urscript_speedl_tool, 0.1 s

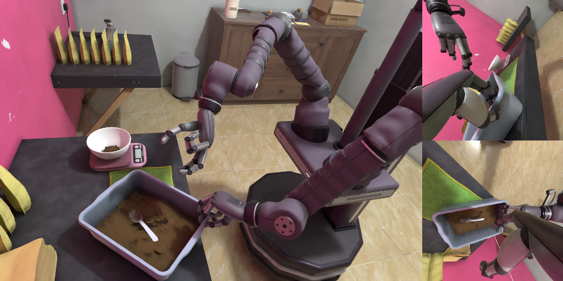R -47 488 558, -77 35 -53, 56 77 -31, 82, tips 13 7 140, 21 103 140, 4 103 141, -9 30 61, -21 31 56. L 66 655 465, -55 83 -1, 63 41 -66, 0, tips 14 -33 139, 23 -49 140, 6 -47 140, -9 -37 58, -23 -35 52. Camera 735, 8 61 79, 99 -13 0

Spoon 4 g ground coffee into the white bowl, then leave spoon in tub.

speedl(in_tool([0.137, -0.055, -0.166, 0.10, 0.10, 0.05]), a=5) # right
rq_move(73) # right
set_thumb([0.000, 0.000, 0.000]) # right
set_index([0.000, 0.000, 0.000]) # right
set_middle([0.000, 0.000, 0.000]) # right
set_ring([0.000, 0.000, 0.000]) # right
set_little([0.000, 0.000, 0.000]) # right
speedl(in_tool([-0.046, 0.002, 0.020, 0.00, 0.00, 0.00]), a=5) # left
rq_move(255) # left
set_thumb([0.000, 0.000, 0.000]) # left
set_index([0.000, 0.000, 0.000]) # left
set_middle([0.000, 0.000, 0.000]) # left
set_ring([0.000, 0.000, 0.000]) # left
set_little([0.000, 0.000, 0.000]) # left
